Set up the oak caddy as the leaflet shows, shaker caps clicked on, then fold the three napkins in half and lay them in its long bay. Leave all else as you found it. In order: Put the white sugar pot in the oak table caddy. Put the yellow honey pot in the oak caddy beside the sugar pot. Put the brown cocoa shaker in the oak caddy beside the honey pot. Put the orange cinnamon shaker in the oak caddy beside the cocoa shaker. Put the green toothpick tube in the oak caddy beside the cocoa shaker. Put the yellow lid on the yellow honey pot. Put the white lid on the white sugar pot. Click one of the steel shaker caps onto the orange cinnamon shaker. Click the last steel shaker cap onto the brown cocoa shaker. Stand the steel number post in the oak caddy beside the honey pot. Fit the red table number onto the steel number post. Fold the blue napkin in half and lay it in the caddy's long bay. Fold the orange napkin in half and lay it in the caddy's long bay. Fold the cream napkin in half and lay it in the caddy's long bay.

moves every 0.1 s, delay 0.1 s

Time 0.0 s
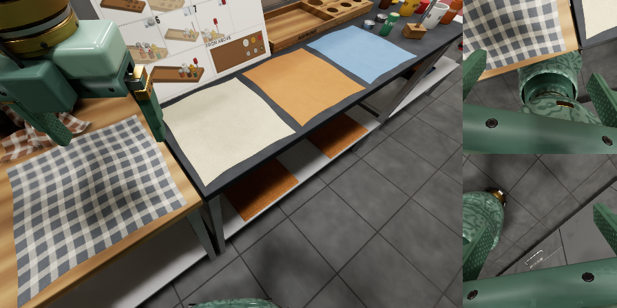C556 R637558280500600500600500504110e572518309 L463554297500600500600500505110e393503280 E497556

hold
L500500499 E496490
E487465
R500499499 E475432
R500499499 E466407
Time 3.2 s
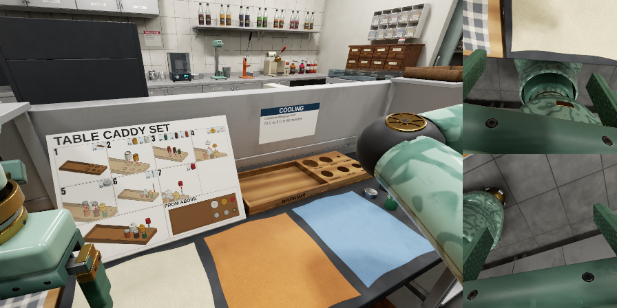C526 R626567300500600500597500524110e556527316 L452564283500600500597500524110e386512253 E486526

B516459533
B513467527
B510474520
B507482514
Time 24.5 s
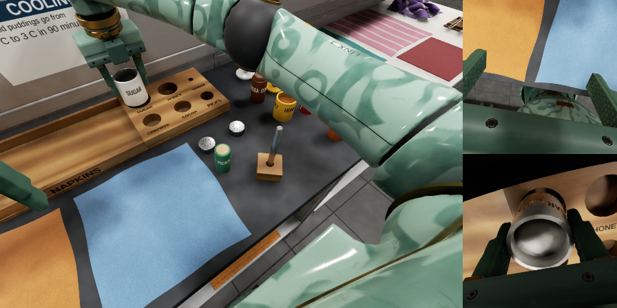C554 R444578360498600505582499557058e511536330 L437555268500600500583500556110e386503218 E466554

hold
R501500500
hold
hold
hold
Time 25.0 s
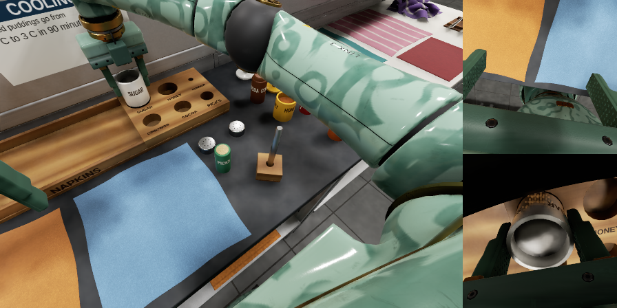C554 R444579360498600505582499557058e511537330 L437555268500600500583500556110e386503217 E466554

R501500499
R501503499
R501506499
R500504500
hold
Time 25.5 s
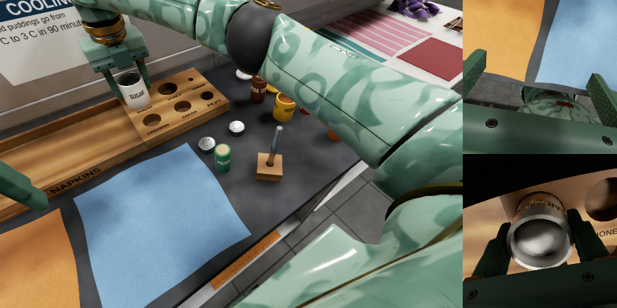C554 R444581360498600505582499557058e512538331 L437555268500600500583500556110e386503217 E466554

hold
hold
hold
R501503499
R501508499
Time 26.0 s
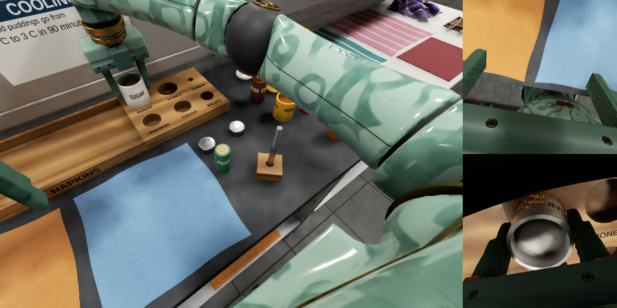C554 R444582360498600505582499557058e511538331 L437555268500600500583500556110e386503218 E466554

R501510500
R500509500
R500505499
R500502499
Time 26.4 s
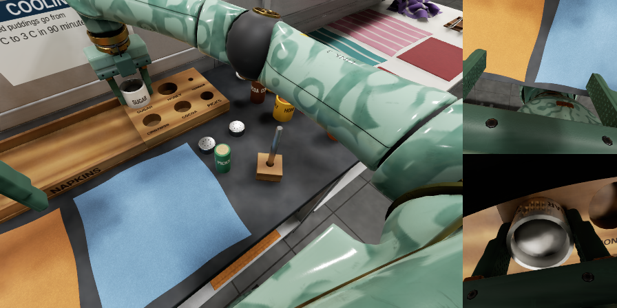C554 R444585361498600506582498557058e512540331 L437555268500600500583500556110e386503218 E466554

hold
hold
R500501499500500500515
R500500499
hold
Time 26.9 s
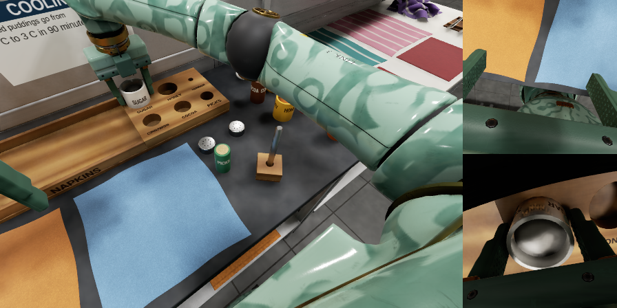C554 R444586360498600506582498557072e512540331 L437555268500600500583500556110e386503218 E466554

R501498500
hold
hold
hold
R500488499
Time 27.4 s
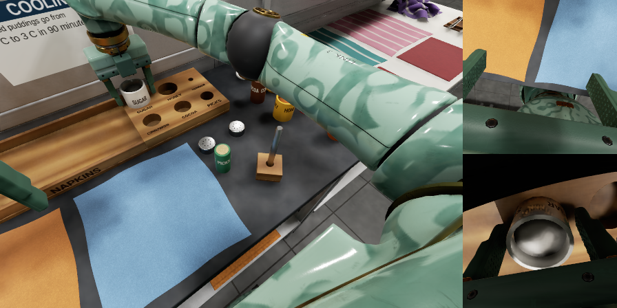C554 R444585360498600506582498557073e512540331 L437555268500600500583500556110e386503218 E466554

R501476499
R508468497
R516468495500500500495
R528474492
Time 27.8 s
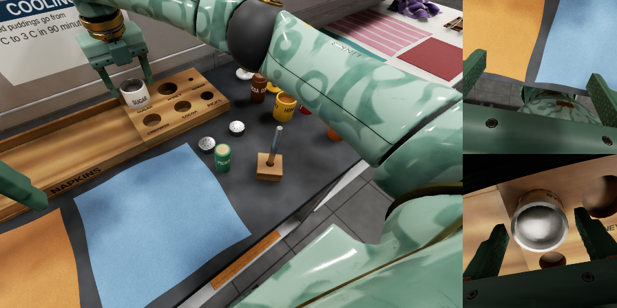C554 R445577360498600506582499557073e513536332 L437555268500600500583500556110e386503218 E466554

R538482490
R545491492
R546497494
R547500496500500500500
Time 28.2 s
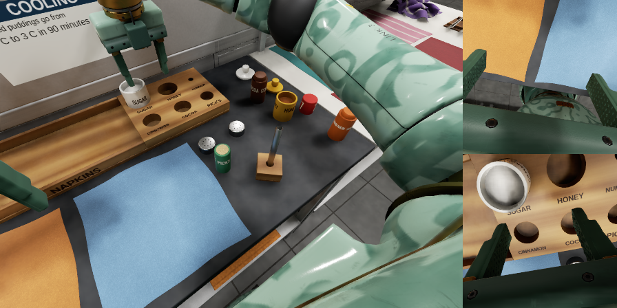C554 R460569356497600506582499557068e530533339 L437555268500600500583500556110e386503218 E466554

R547501496
R548501496500500500500
R547501496
R547501497500500500500
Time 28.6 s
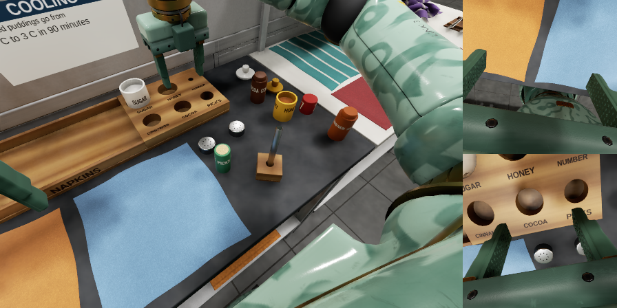C554 R482570354496600507582499557068e556533343 L437555268500600500583500556110e386503217 E466554

R547501497
R548501497500500500500e547505493
R548501497e544506491
R548501497501500500500
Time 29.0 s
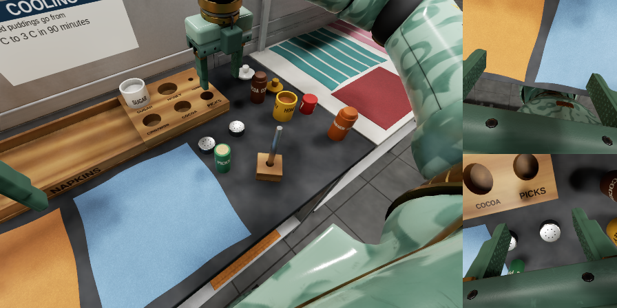C554 R499570353495600508582499557068e571534341 L437555268500600500583500556110e386503218 E466554

R547501497
R546502498
R545506500500500500500
R543513504
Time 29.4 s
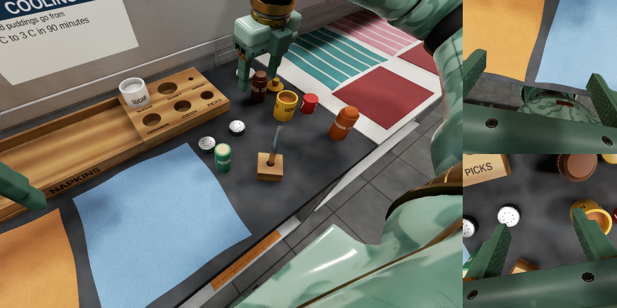C554 R519570352495599509582499557068e590535334 L437554268500600500583500556110e386503217 E466554

R538520508
R526529506
R514535504
R505531501
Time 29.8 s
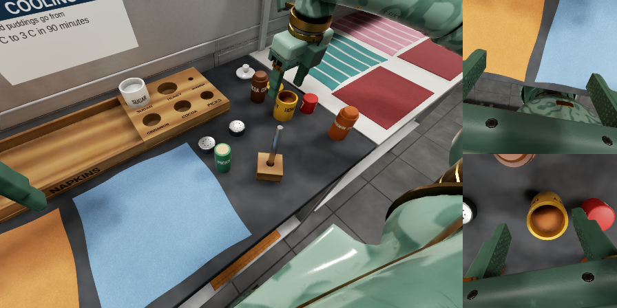C554 R535581354495600508582500557068e605539324 L437554268500600500583500556110e386503217 E466554

R501522500
R500511499
hold
hold
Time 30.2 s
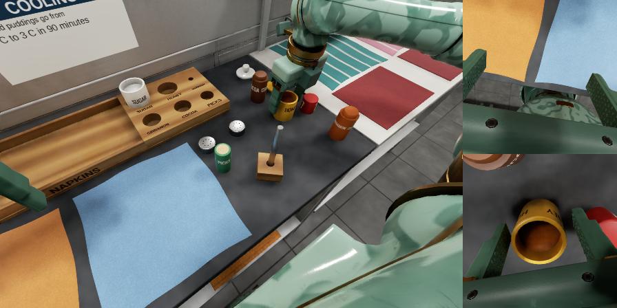C554 R536589354495600508582499557068e605540324 L437554268500600500583500556110e386503217 E466554

hold
R501499500500500500493
hold
R500499500500500500493
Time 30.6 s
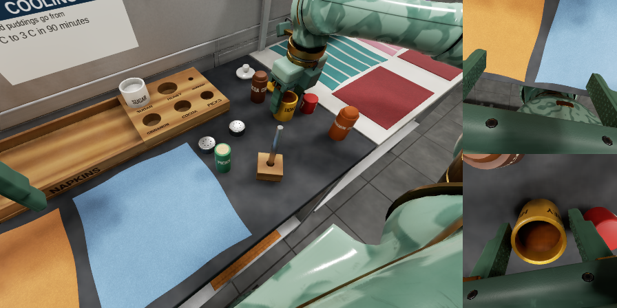C554 R536589354495600508582499557061e606540324 L437554268500600500583500556110e386503217 E466554

hold
R500500499500500500493
hold
R500500499500500500493
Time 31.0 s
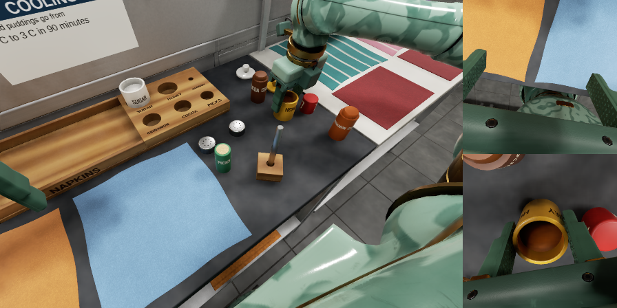C554 R536589355495600509582499557049e605540324 L437554268500600500583500556110e386503217 E466554

hold
hold
R500500499500500500504
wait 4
R500488499
R498475499
R492464499
